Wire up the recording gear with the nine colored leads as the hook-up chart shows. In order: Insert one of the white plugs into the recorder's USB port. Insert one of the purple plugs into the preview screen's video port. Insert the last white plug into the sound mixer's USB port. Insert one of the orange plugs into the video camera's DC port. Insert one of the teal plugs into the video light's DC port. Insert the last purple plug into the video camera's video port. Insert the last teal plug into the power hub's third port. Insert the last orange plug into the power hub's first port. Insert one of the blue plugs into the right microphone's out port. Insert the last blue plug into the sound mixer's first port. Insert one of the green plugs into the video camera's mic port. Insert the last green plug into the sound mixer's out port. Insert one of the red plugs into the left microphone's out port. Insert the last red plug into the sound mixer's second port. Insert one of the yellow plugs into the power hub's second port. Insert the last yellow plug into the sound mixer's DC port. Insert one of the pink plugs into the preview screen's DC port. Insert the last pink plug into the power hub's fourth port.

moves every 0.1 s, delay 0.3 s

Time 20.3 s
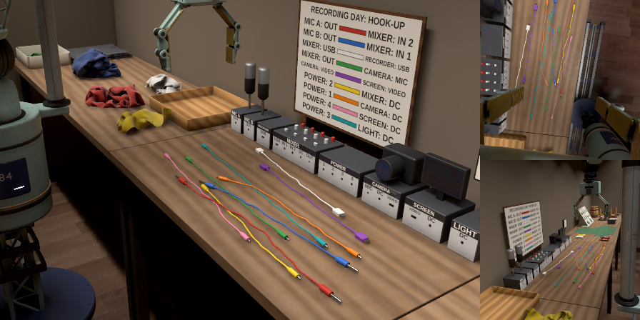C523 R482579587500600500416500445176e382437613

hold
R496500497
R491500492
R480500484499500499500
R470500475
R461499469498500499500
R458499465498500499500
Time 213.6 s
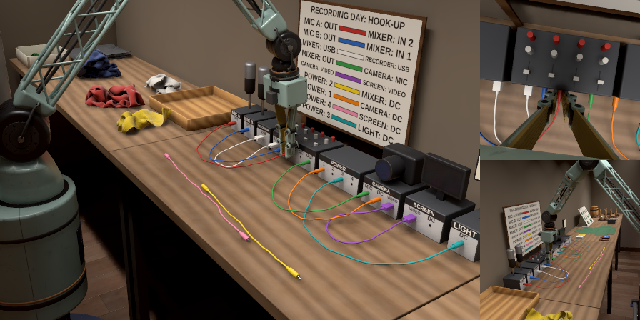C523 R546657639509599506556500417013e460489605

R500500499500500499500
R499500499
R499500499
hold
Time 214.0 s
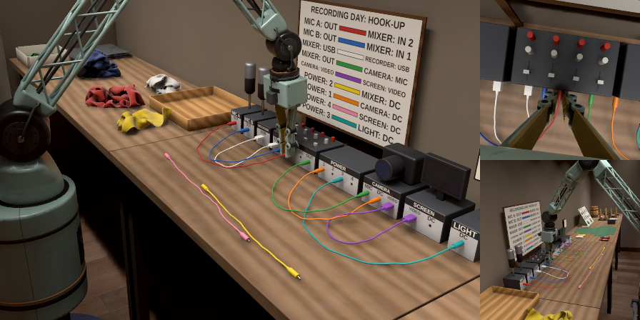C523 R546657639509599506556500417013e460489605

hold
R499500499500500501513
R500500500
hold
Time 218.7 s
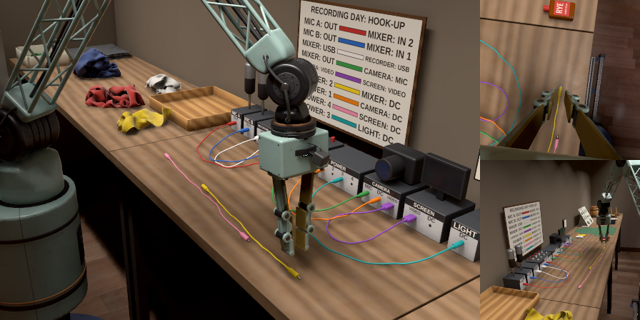C523 R539648490506599491416500446026e454486532

R499512501
R499521501500501500500
R498526502500501500500
R498527502500501500500
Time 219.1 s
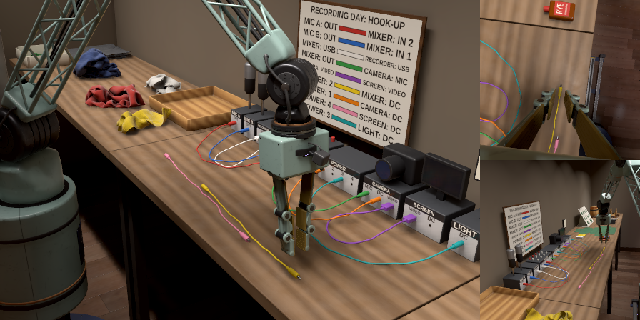C523 R539649490506599491416500446026e454486532

R499523501
R499515500
R500510500
hold
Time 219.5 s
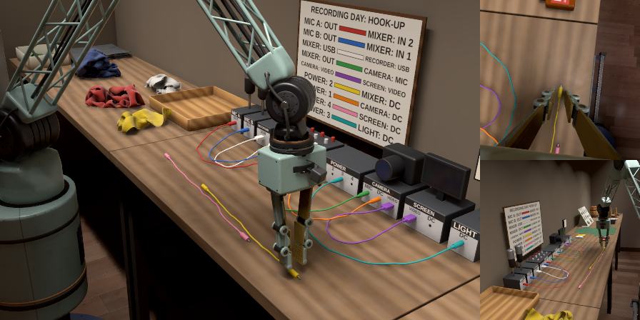C523 R539659490505599491415500448026e459490530

R500502500
R499500500500500500497
hold
R500500500
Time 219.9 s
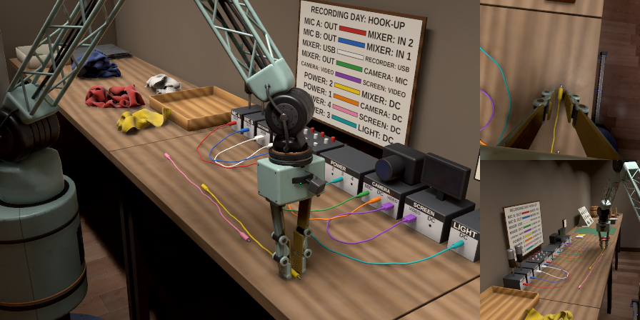C523 R539664491506599491415500448026e461492529

hold
hold
hold
R500501500500500500486
hold
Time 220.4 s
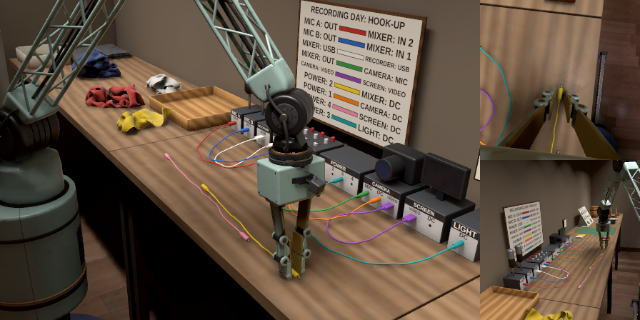C523 R539664490506599491415500448023e461492529

hold
hold
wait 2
R500492500500499500494
R500482501500496500494
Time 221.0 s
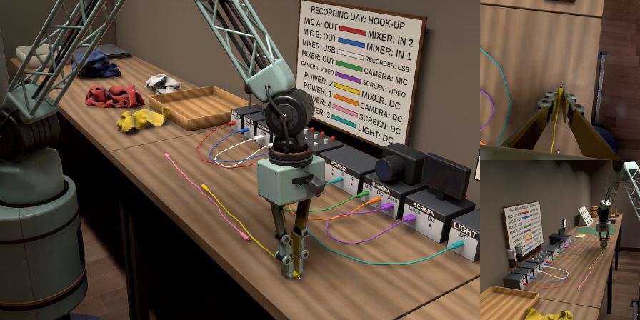C523 R539664490506599491415500448011e462492529

R501470508500490500495
R504466516500485500500
R507472529500482500500
R509484540500481501500
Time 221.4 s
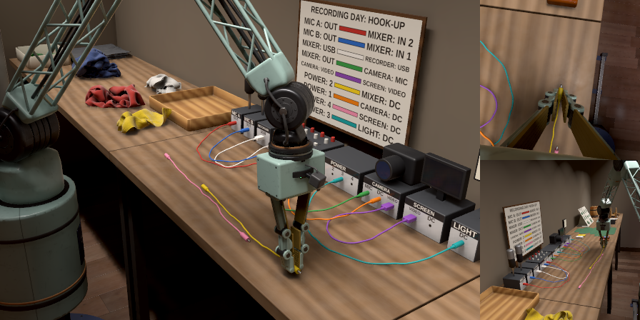C523 R539659491506599491417500444011e460490530

R510494546500481501500
R510497547501482500500
R510500547502482500500
R510501547502481500500
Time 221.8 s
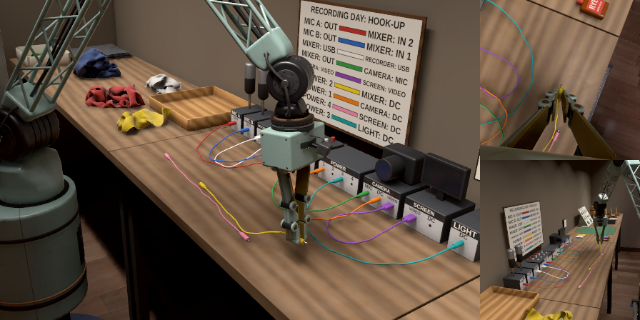C523 R542649504508599492434499425011e454484538

R510502547502481500500
R510501547502481500500
R511501547502481500500
R511501546502481500500
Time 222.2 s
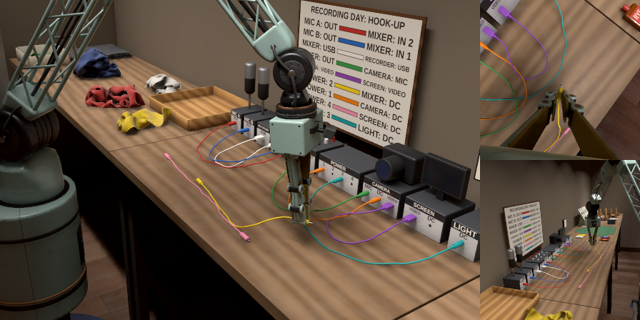C523 R546649523509599494457498410011e455483547

R510502546502481499500
R510502547502481499500
R510501547501481499500
R511501547501482500500
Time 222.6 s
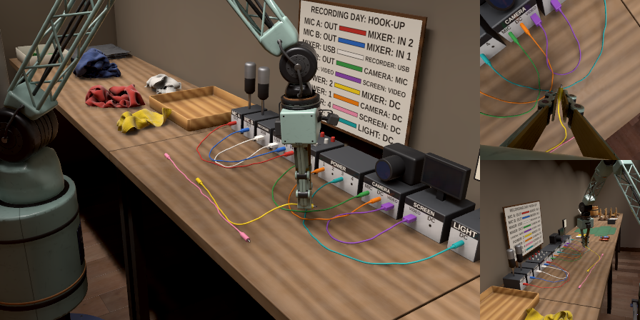C523 R550649542510599497483499402011e457483556

R510501547502482500500
R510502547502481500500
R511502546502481500500
R512504546502481500500
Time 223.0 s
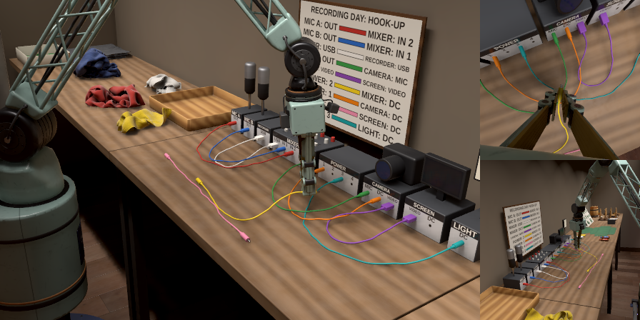C523 R554650562510599499509498400011e460484565

R514506545502481500500
R516507543502482499500
R518509537501485499500
R518511528501488499500
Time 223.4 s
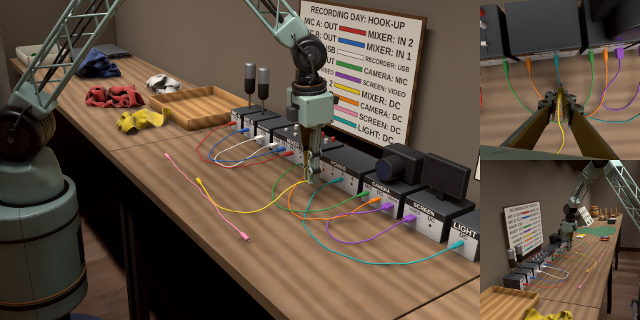C523 R559651581509600503536499407011e463487573

R514510518502493499500
R510509509502497499500
R507504504
hold
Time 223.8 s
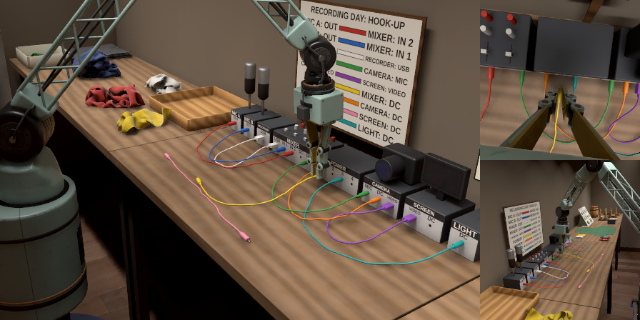C523 R566655595508600504554499416011e469492581

R502500500500500500500
hold
hold
hold
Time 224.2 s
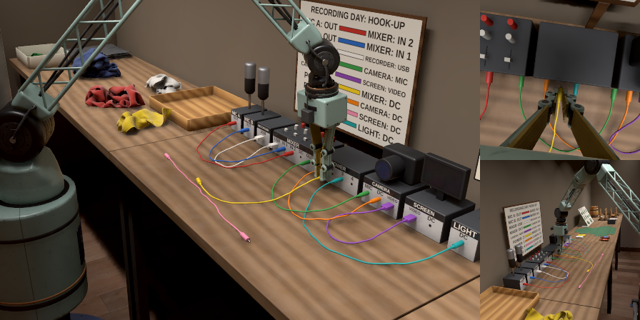C523 R568656597509599506555500417011e472495582

hold
R501500501
R503500502
R504500503
R504500503
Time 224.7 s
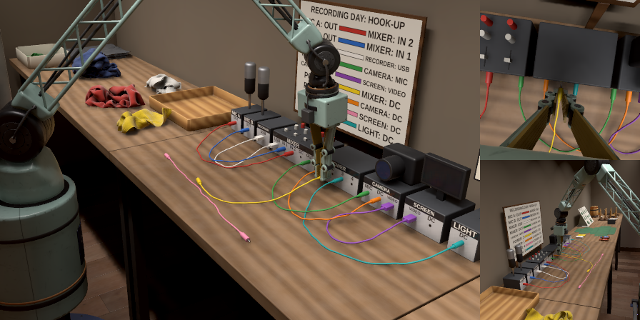C523 R568656597509599506556500417011e472495582

R504500503
R505500503
R505499503
R506499504
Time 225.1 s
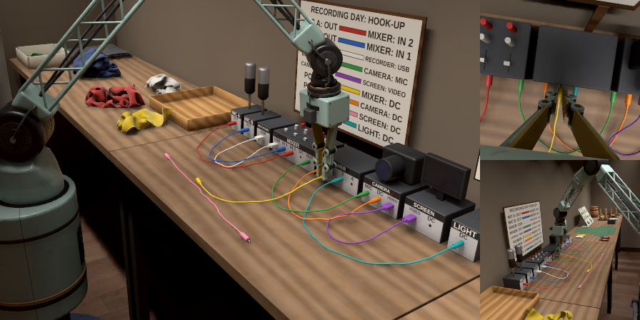C523 R570656598509599506556500417011e473496582

R506500504501500498500
R506500504
R507500504
R507500504501500498500
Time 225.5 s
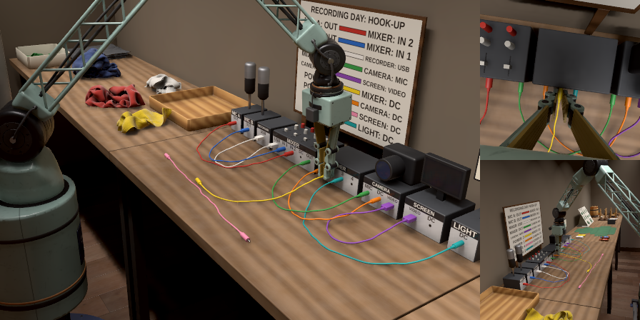C523 R571656599508600506556500417011e474497583

hold
hold
R503500501500500499500
R499500499
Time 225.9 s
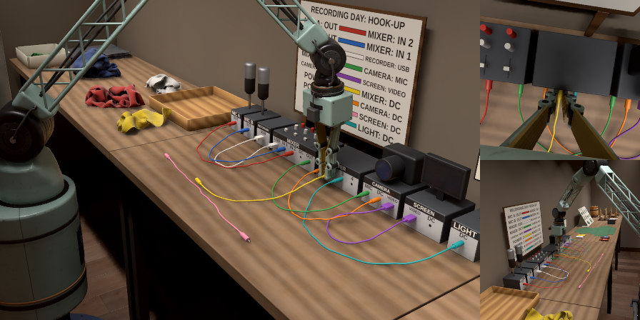C523 R572656599509599506556500417011e475497583

R499500498500500500500
hold
R499500499
hold
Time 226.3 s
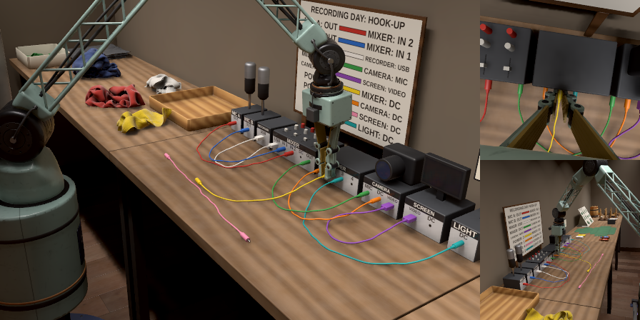C523 R572656599510599506556499417011e474497583

R499500499500500499512
hold
R500500500
hold
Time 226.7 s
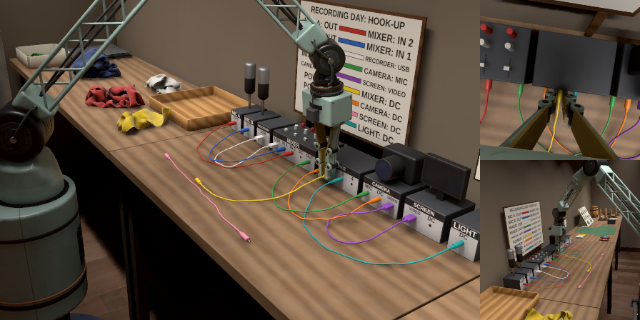C523 R572656599509599506556500417011e474497583

hold
hold
hold
hold
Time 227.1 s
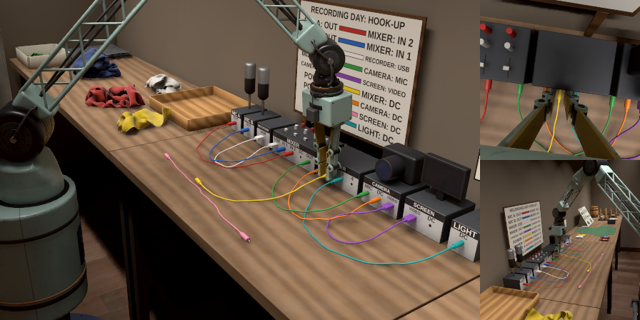C523 R572656599509599506556500417023e474497583

R498493499
R495484498
R486473496500495500500
R476470495500490501500
R467478497500485501500
R460491499500482501500
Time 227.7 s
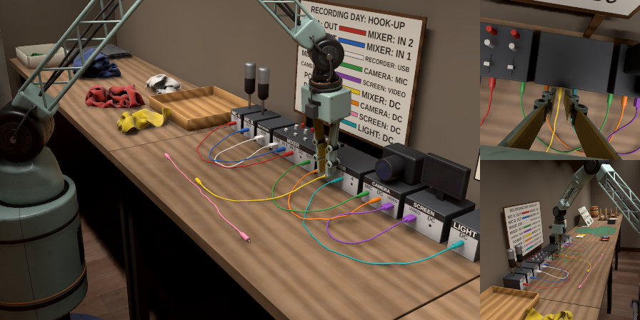C523 R570652599509599506556500417023e472495583

R458500501500481501500
R457501501500480501500
R457502502500480501500
R457502502500480502500
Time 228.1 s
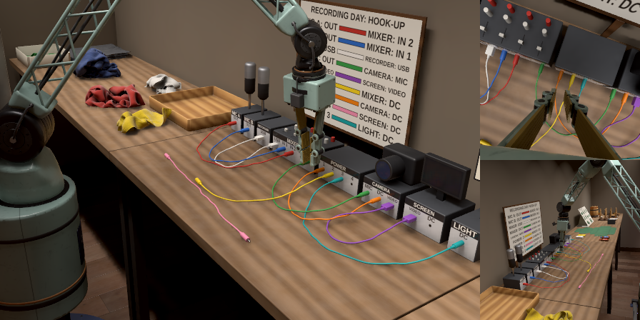C523 R556645598508599508573499432023e461486581

R458501502500480502500
R457502501500480502500
R457502501500480502500
R457502501500481502500
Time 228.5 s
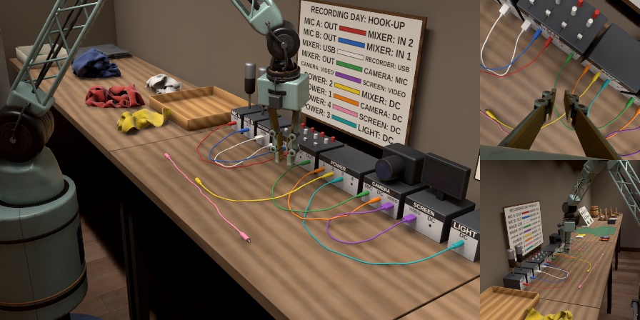C523 R539645598507599509590498456023e451479580

R458502501500480502500
R457502501500480502500
R458502501500480502500
R457502502499481502500
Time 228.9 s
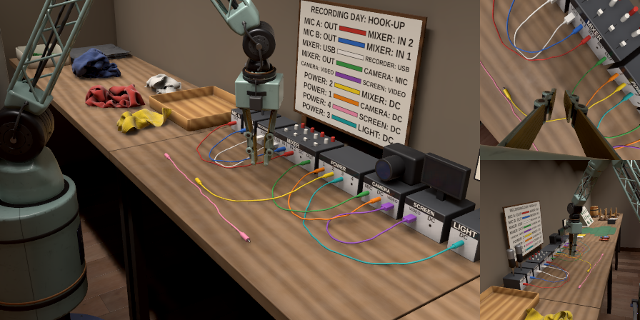C523 R521646599504599511598498483023e442474580

R457501501499481502500
R457501502500480502500
R459502501500480502500
R461502501500481502500
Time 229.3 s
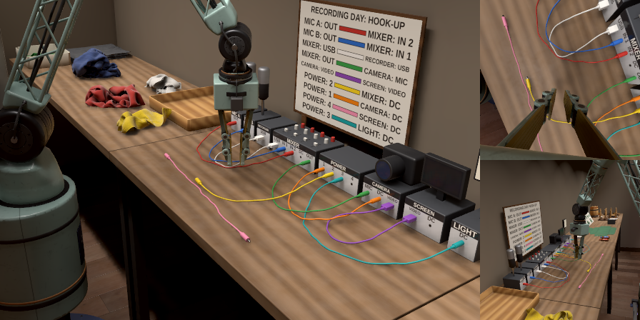C523 R503647600500599510599498511023e433470580

R466501501500484502500
R472501501500488502500
R480501501500492502500
R487501500500495501500
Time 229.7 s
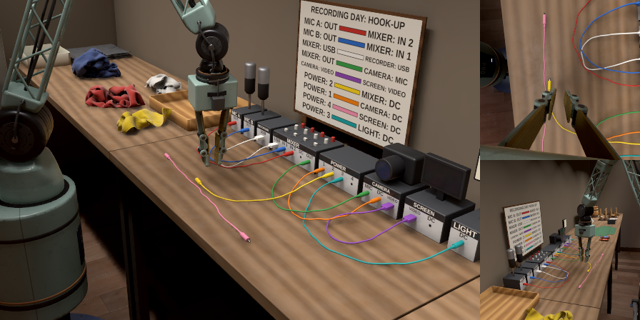C523 R486648600497600510593499538023e424466580

R493500500
R497500500500499501500
R500500500
hold
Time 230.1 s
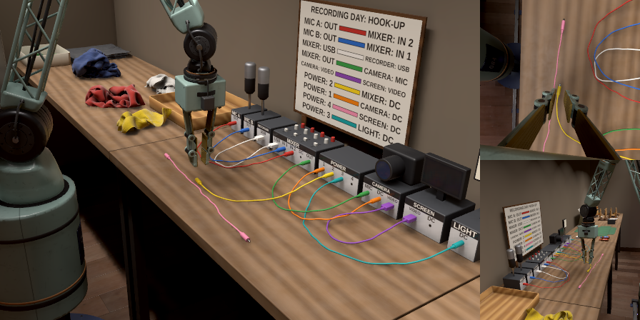C523 R478648600496600509588499548023e420464580

hold
hold
R501506499500501500500
R502514498500502500500
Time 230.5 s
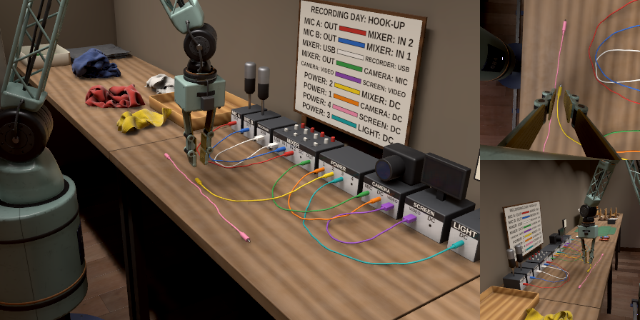C523 R478648601495599509588500548023e420464580

R504523498500503501500
R504526498500503500500
R503522498500502500500
R500514499
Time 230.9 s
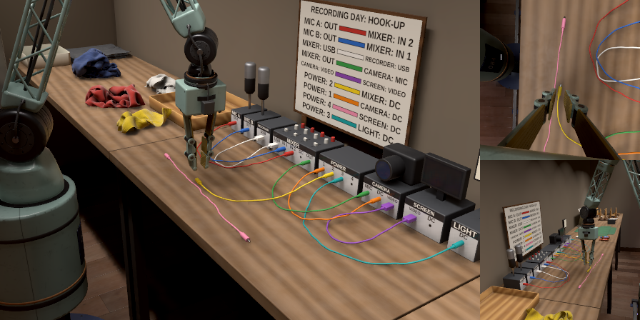C523 R479652600495599509588500547023e423466581

hold
R500502500
hold
hold
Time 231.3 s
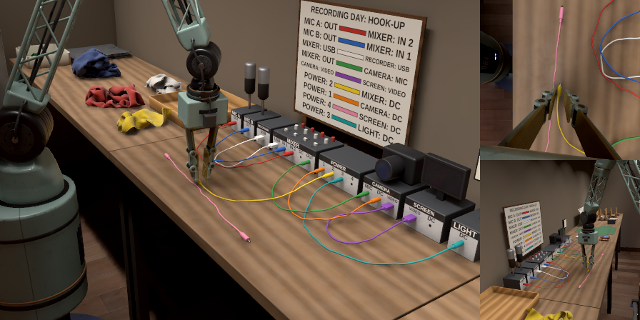C523 R480660599495599510590501544023e433470582

hold
R500502500
R500505501
R500506501
R500505500
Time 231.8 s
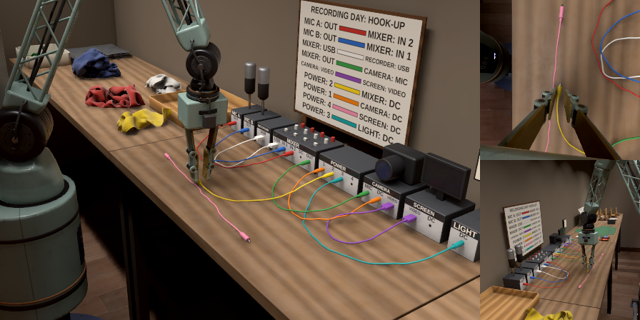C523 R480660599495599509590500544023e433470582

hold
R500501500
hold
hold
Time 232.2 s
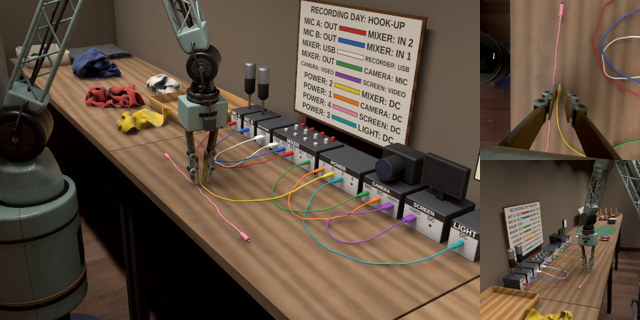C523 R480662600495599509590500545023e435471583

R502500501
R504500502
R506500503
R507500503
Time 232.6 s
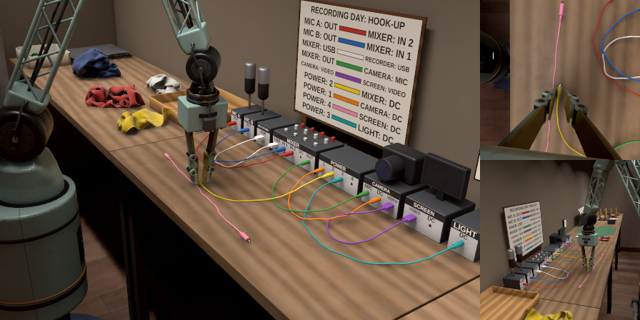C523 R480662600495599509590500545023e436471583

R507500503
R506501503
R504503502
R501505501
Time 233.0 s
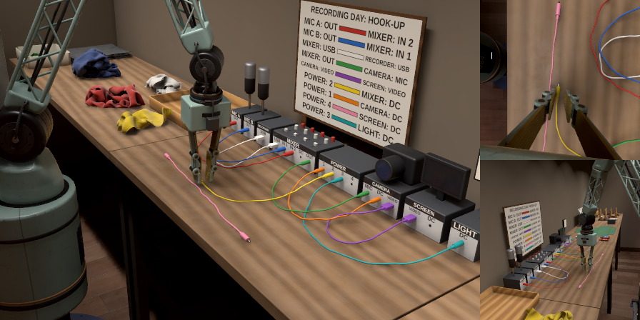C523 R482662601495599509590501545023e436472583

R501505500
R500503500
hold
hold
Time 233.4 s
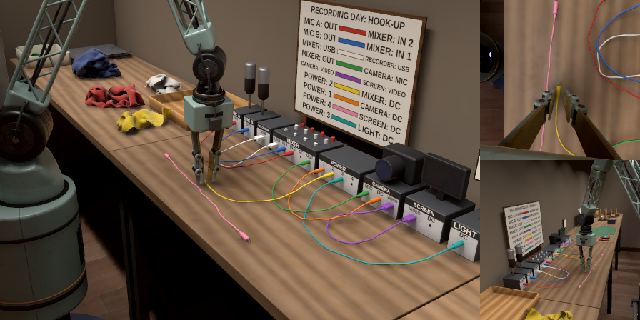C523 R483663601495599509590501545023e438472584

R500501500500500500486
hold
hold
hold
hold
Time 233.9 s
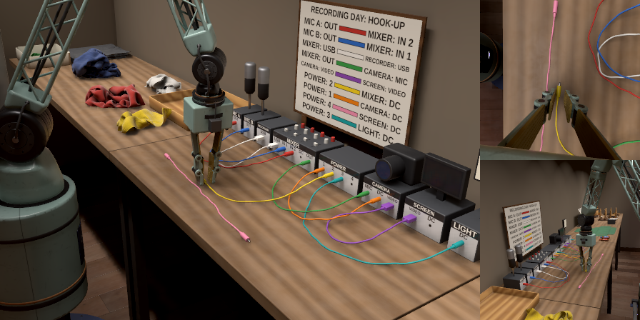C523 R483664601495599509590500545023e439473584

hold
R500501500500500500497
hold
hold
R500492500500503500495
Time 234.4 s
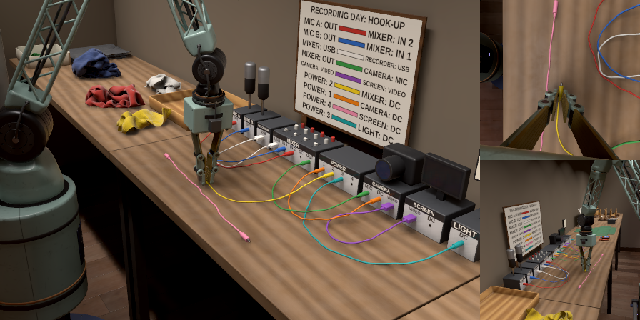C523 R483664601495599509590500545011e439473584

R501483500500506500500
R503473501500511500500
R508471503500516500500
R517475507500519500500
R527483510500520500500
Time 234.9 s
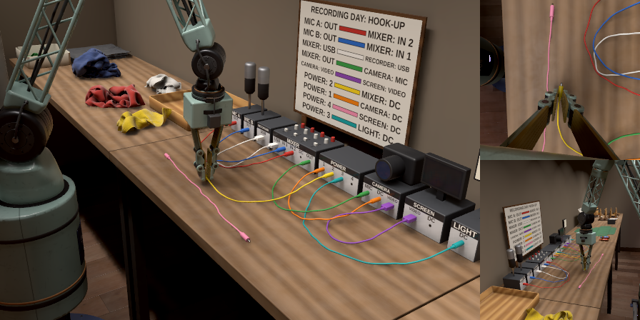C523 R484659601496599510592500539011e435471583

R532491512500520501500
R534495513501520500500
R534499513501519499500
R533501513501519498500
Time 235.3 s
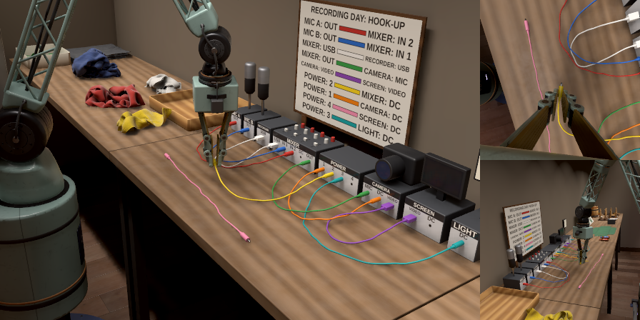C523 R492650604498599510599501513011e428468582

R534502513500520498500
R534502513500520498500
R534501513500520499500
R534502513501520499500
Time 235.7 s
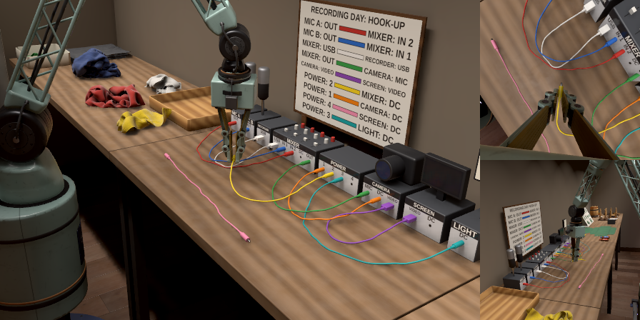C523 R505649609500599510599501485011e435471585

R534502513501520498500
R533503513500520498500
R533502514500520498500
R533504514500519499500
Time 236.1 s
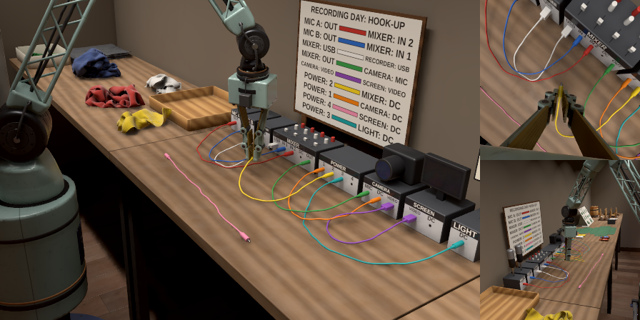C523 R520650615503600509590501457011e442475588

R532506514501519499500
R531508514501519498500
R528509513500517498500
R523509512500514498500
